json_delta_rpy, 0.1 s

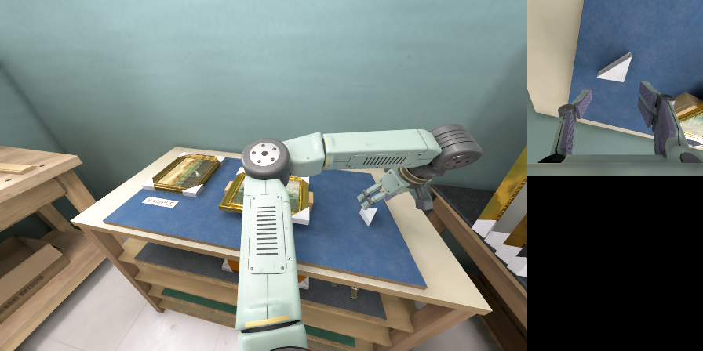R 752 -154 100, 35 18 -92, -55 83 -5, 76. Base. Camera 238 31 480, 77 29 -57, 36 -93 0

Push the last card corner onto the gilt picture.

{"arm": {"position": {"x": 2.5, "y": -1.6, "z": -6.4}, "rotation": {"roll": 0.8, "pitch": 0.3, "yaw": -1.2}}}
